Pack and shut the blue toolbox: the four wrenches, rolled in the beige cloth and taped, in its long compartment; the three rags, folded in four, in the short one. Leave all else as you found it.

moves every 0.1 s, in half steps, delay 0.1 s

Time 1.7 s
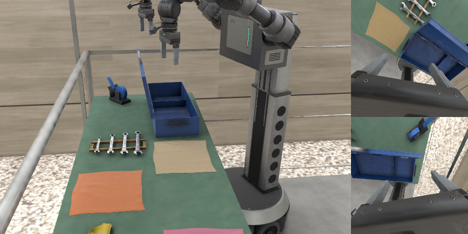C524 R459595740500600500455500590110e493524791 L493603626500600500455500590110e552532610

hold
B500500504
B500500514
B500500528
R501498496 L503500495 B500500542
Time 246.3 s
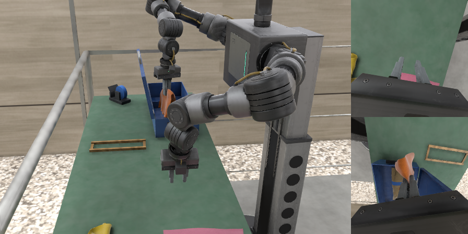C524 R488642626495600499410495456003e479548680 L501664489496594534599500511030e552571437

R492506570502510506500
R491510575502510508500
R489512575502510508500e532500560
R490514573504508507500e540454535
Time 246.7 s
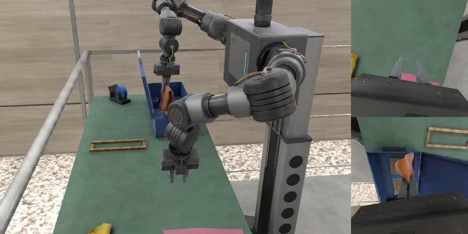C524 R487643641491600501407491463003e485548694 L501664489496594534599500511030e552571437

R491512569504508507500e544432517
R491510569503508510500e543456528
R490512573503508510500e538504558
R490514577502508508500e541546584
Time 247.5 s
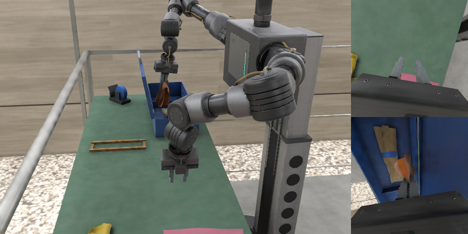C524 R482649673481598505405483473003e505552721 L501663489496594534599500511030e552571437

R490508571502506506500 L501502498
R489508575501508504500
R488508578501508504500
R487508576501506504500e570564544
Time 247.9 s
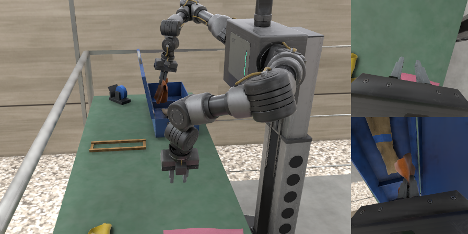C524 R480651688477597507405479477003e519564735 L501664489496594534599500511030e552571437

R488508573501506504500
R488506573501506504500
R487506570501504504500
R486508566499504504500
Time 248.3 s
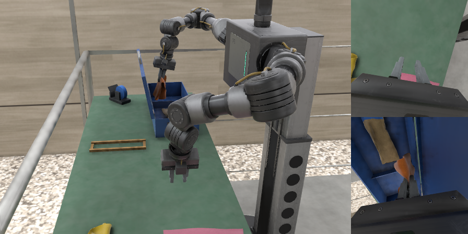C524 R478653705476597508404477481003e534577743 L501663489496594534599500511030e553571437

R487508561
R489508553501504502500e529514507
R489508544501504502500e520506505 Le499494502
R489510536499502502500e516508504
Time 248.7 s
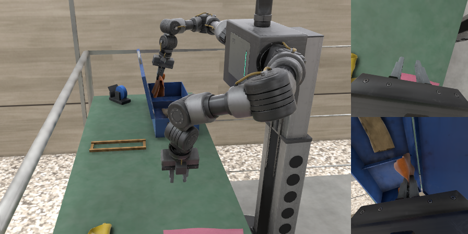C524 R475655718474596508404476484003e542583745 L501663489496594534599500511030e552571437

R492514531498500501500e511510503
R491514527496500501500e509502504
R492518525496500499500
R491518521494500500500
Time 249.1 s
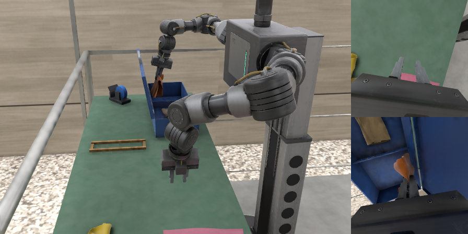C524 R473657725474596506404475485003e545584746 L501664489496594534599500511030e552571437

R491518519493500498500
R493518519493500498500
R491518515493500498500
R493516512494500500500
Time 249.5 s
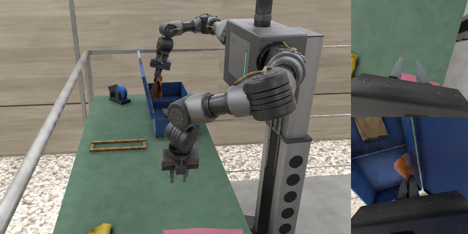C524 R471662729475597501404476486003e545584746 L501664489496594534599500511030e552571437

R494510510496500499500
R497504505
hold
R500500500
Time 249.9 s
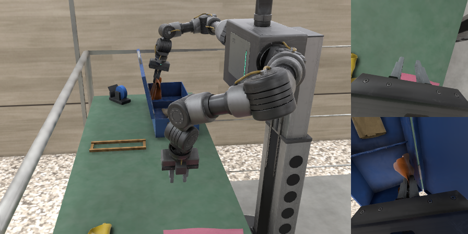C524 R470664731476597498404476486003e544584745 L501664489496594534599500511030e552571437

hold
hold
hold
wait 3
R502500501500506500500
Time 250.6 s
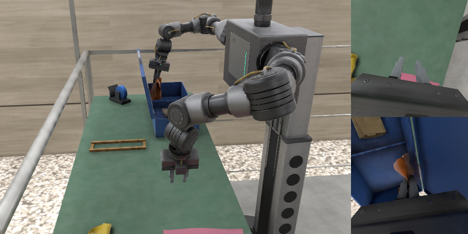C524 R470664731476597498404476486003e544584745 L501664489496594534599500511030e552571437

R503498505498512499500
R506498507498518499500
R506498509499522496500
R507498511501526496500
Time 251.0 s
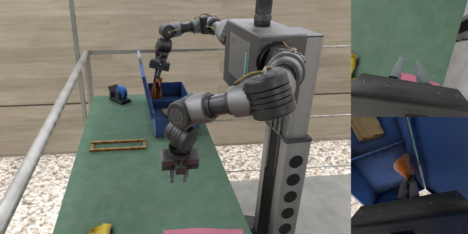C524 R471664733477597499403477497003e544584746 L501664489496594534599500511030e552571437

R505496511499528496500
R507496511498530494500
R507496513498532494500
R507496513499534496500
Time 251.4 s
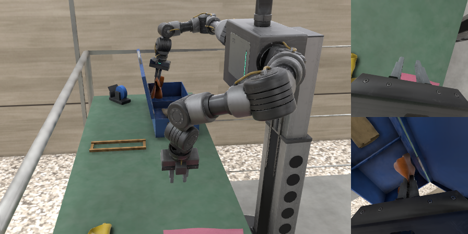C524 R472663735481598503403481518003e543583745 L501664489496594534599500511030e552571437

R509496512499536496500
R509498512499536496500
R509498512501534496500
R507498513501532496500
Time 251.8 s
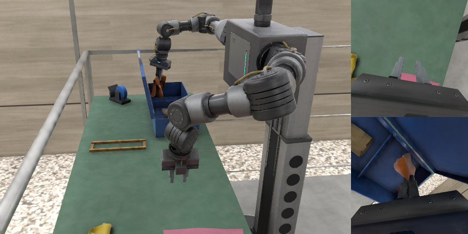C524 R474663738485599507411484543003e542582745 L501664489496594534599500511030e552571437

R507498513499532498500
R507500511499532498500
R509500510502532499500
R507500513502534499500
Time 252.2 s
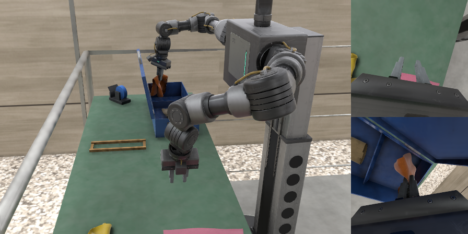C524 R476663740489599510423485563003e541582745 L501664489496594534599500511030e552571437

R507500513502534501500
R509502512504536501500
R510502514504538501500
R510502514504538501500
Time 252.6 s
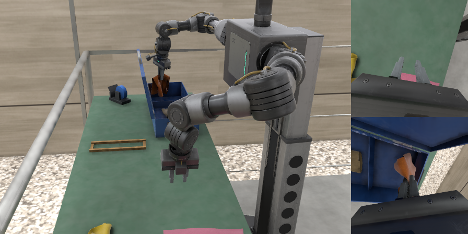C524 R477663743492598515442483580003e540582745 L501664489496594534599500511030e552571437

R509502512504536501500
R507502513505534503500
R507502513505534503500
R507504511505530503500
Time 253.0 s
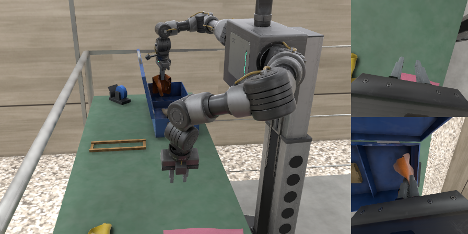C524 R479663746495598520466479592003e539581744 L501664489496594534599500511030e552571437

R506504509505526503500
R506504507505520503500
R503504505505514503500
R503506503504508501500
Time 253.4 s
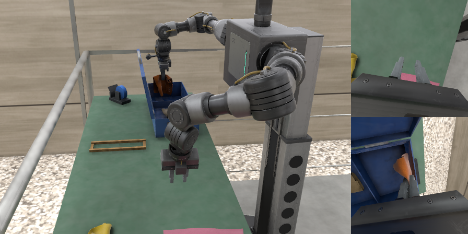C524 R481664748497597524483475595003e538581744 L501664489496594534599500511030e552571437

R501508502504504501500
R500510500506502500500
R500512500507500502500
R502514499509500502500
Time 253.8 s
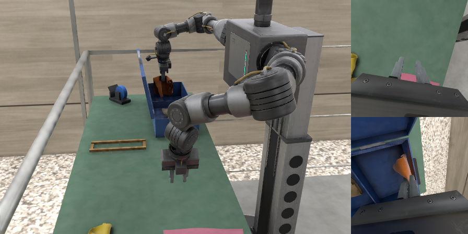C524 R481666748497596528486471595003e537581744 L501664489496594534599500511030e552571437

R501516498509500502500
R499516496508500500500
R501516496508500500500
R501516496509500502500
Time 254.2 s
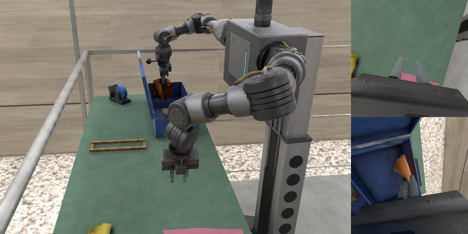C524 R481670748497594534486465593003e535582743 L501663489496594534599500511030e552571437

R500516494509500502500
R502516491509500502500
R503516487509500502500
R502516485508500500500
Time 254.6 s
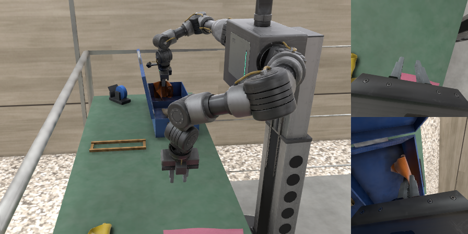C524 R481673746495591541487459590003e532582742 L501664489496594534599500511030e552571437

R502516485508500500500e470496489
R504516482508500500500e468496488
R504516482509500502500e470498487
R502516485507500502500
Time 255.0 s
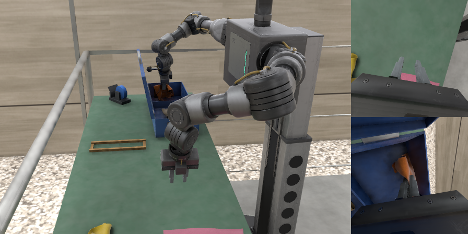C524 R482677742495588546487453588003e526581740 L501664489496594534599500511030e552571437

R502516485506500500500
R502516485508500500500
R504516482508500500500
R504516482506500500500
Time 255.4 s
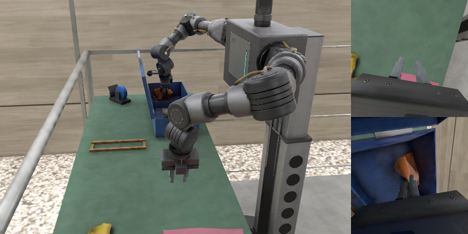C524 R482681739495586551487448585003e519582737 L501663489496594534599500511030e552571437

R502514483507500502500
R502514483507500502500
R502514485506500500500
R502512485
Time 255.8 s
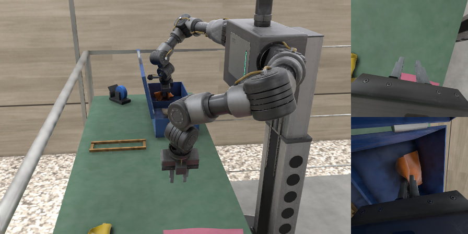C524 R483684735494583555488444582003e513584733 L501664489496594534599500511030e552571437

R503512487504500499500
R503512487506500500500
R503512487
R503512487504500501500
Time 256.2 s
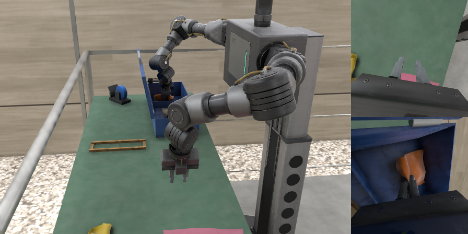C524 R483687732494581558488441580003e507586729 L501664489496594534599500511030e552571437

R503512487504500501500
R503510489
R501508489502500499500
R502506491504500499500
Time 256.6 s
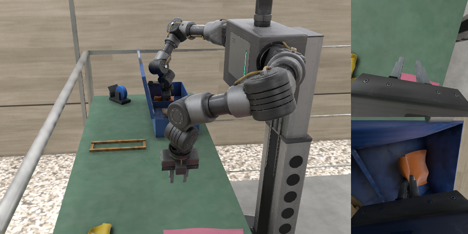C524 R484689730493580560488439579003e503588725 L501664489496594534599500511030e552571437

R500504494e484502488
Re492500492
hold
hold
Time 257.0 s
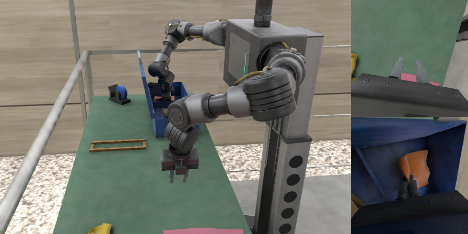C524 R484690729494579561488438578003e500589723 L501664489496594534599500511030e552571437

hold
R500502500501500502514
R500500500500500500503
R501498498500500500506
hold
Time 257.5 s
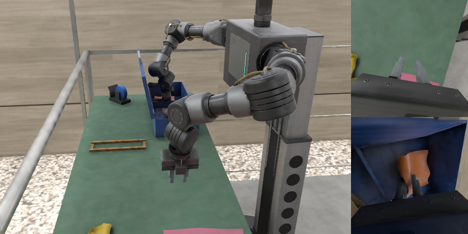C524 R484690729494579561488438578015e500589723 L501664489496594534599500511030e552571437

R501500498500500500504
R501498498
R501498496
R500496492
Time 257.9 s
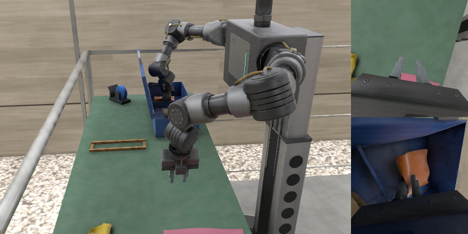C524 R484690728493579561488438578012e500589723 L501664489496594534599500511030e552571437

R501492489
R500490485498500501500
R501488481496500499505
R503486481496500499500
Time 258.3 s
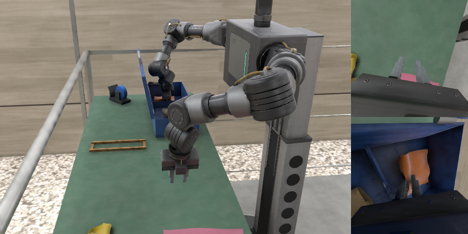C524 R484688725493579561488439578012e499589722 L501664489496594534599500511030e552571437

R503482481496500499503
R503480479496500499500e493480496
R502480477494502500500e492476494
R502476475494500500500e495476497
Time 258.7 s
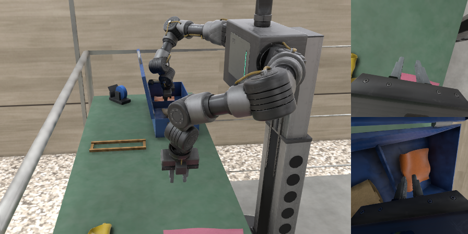C524 R484684721494582558487442581015e499586722 L501663489496594534599500511030e552571437

R504472476494500500503e500474500 Le500496500
R503468479491500498500e506468507 Le502508499
R503466479489498497511e511466510
R505460478486494495500e524464520
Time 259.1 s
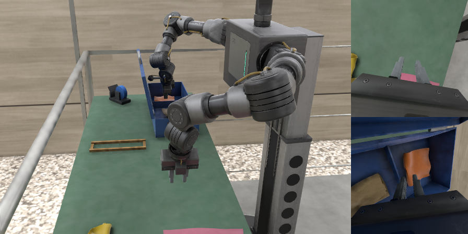C524 R485678716494585552487447584024e499580722 L501664489496594534599500511030e552571437

R504454476483492492509e531462525
R505450478481490491500e538460527
R505452480483488492505e541466530
R504462482486488493500e536476526
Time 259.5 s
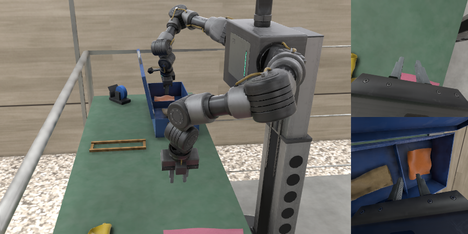C524 R486668711496591541479459589040e505572727 L501663489496594534599500511030e553572437

R503472487488492495500e527484518
R500484494
hold
hold
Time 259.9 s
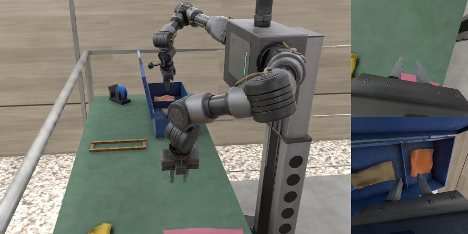C524 R486662708496594534473466590040e511568731 L501664489496594534599500511030e553572437

hold
R505506509494502502495
R510510522491504505488
R513516534487508507500
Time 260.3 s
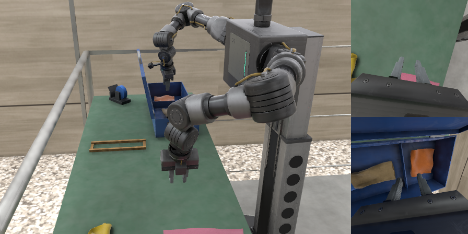C524 R487663710496595532474468591040e513569732 L501664489496594534599500511030e553572437

R514520538484510510481
R515522540482510511500
R517524539484508510500
R514524536486506510500
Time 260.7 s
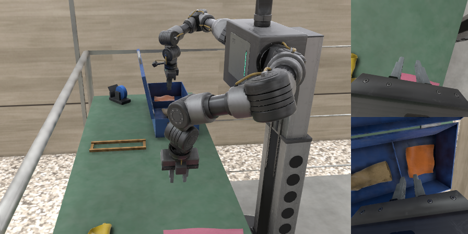C524 R490668718491597521483478596021e532578742 L501663489496594534599500511030e553572437

R511524532486502510500e582538520
R510528530486500510500e573524512
R511532532488500509500e567514509
R508532529488500509500e557512505
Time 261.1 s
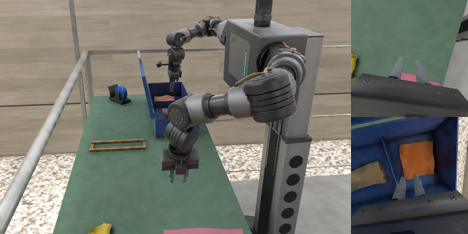C524 R492674725485598511486487598021e550587746 L501664489496594534599500511030e553572437

R507532527490500509500e544504503
R506526521491500506500
R506520515493500504500
hold
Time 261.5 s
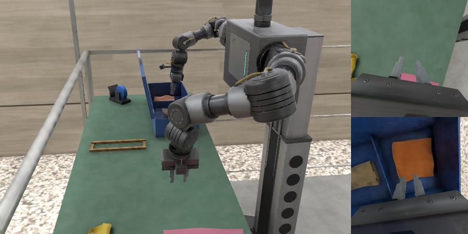C524 R494680730480598504486493599021e560588747 L501663489496594534599500511030e553572437

hold
R500500500
hold
R500498500 L501500498500500500507
R498488494500496500500 L506504490498500499500
R498478486501490498504 L512508482494502500520
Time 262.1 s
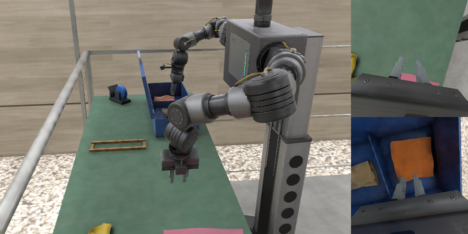C524 R494681731479598503486494599021e561588747 L501664489496594534599500511030e553572437

R496466478501482496500 L518512473489502499500
R495458474500478494503 L522516465487502499514e515512494
R494454470502476491500 L525518460485502500500e517512493
R493454467502474491500 L528520459483502498512e515510494
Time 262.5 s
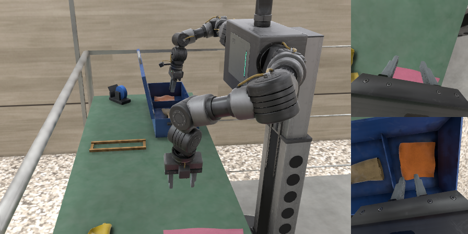C524 R493674727482598501475494597025e559587747 L504666483497596528600500510064e555573436

R493458465502474491500 L525518462485502498500e513506494
R497464466502474493500e466482497 L522518467487502497506e510506497
R498472463500472494505 L520516474487502499500e506504498
R502484460500472494500 L518516481490502501505e508512498
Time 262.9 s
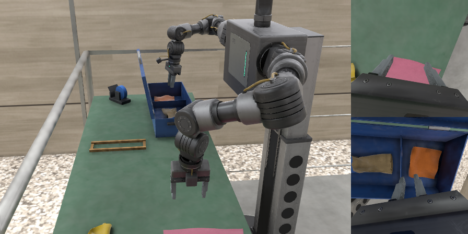C524 R492665719487599500456494590024e553584747 L510670475499599517600500508082e558574435

R503488456503472495500 L516514483494502500500
R503490449503468495500 L514514484494502500505
R504490443501466496500 L513516486494502500500
R506492438501466496500 L513516488493502498504
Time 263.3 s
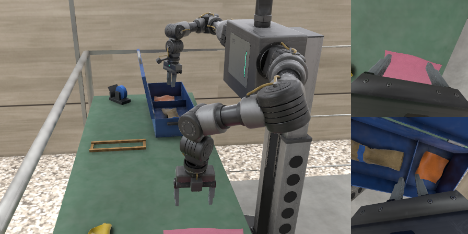C524 R493661710491600499437495577029e545583746 L513673471499599511600501506092e560576434

R507494432503464495500 L514516490494502500500
R508494428503462495500 L512514491494502500504
R507494426501462496500 L511514489496502499500
R508494428501464498500e431486473 L511514489496502499503
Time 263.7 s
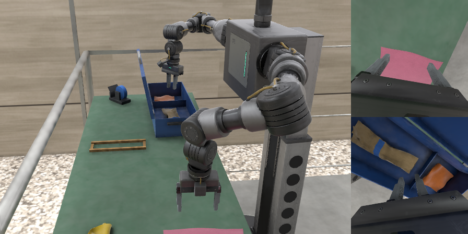C524 R494660695495600499418496557029e533581742 L516677469499600506600500505100e560578434

R508496428501464498500e424478464 L512514491e508510500
R506496430501466498500e423470460 L511514493496500501500
R505496434501468496500e423462452 L511512493496502499500
R506496438501470496500e429454451 L507510494496502499504
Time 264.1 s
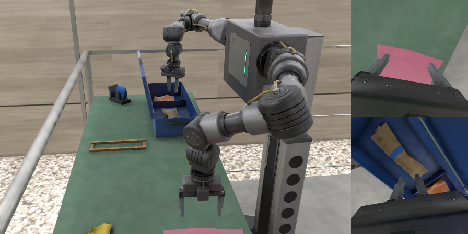C524 R495659680497600499406497534029e517576735 L519680467500600503600500504103e561580434

R507498448499474498500e437428440 L505508495
R504498462499480498500e447400433 L507508496498500501500
R502494470499486498500e456392427 L505504497498500501500
R502496477501488498500e465426439 L505506497
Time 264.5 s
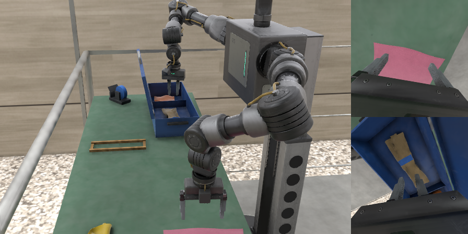C524 R496659669499600499401499515029e502561722 L520682466500600501600500503107e561580434

R499498480499490498500e477466459 L503504497498500501500
R499500488499494498500e487492483 Le504508499
Re497500495
hold
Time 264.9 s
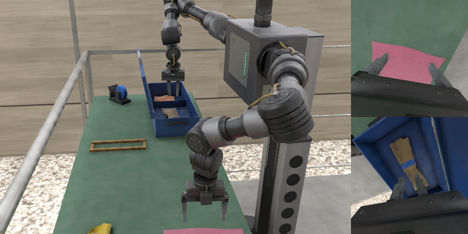C524 R496658664500600500400500508029e496550712 L521683465500600500600500503107e562581433

hold
hold
hold
L499500498
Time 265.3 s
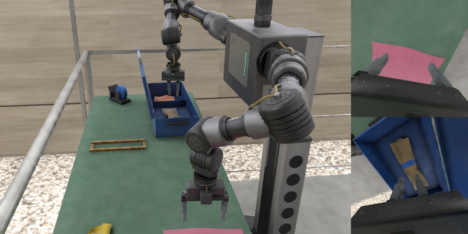C524 R497658664500600500400500507029e496551712 L521683465500600500600500503107e562582433

hold
hold
L500504500
L502514499
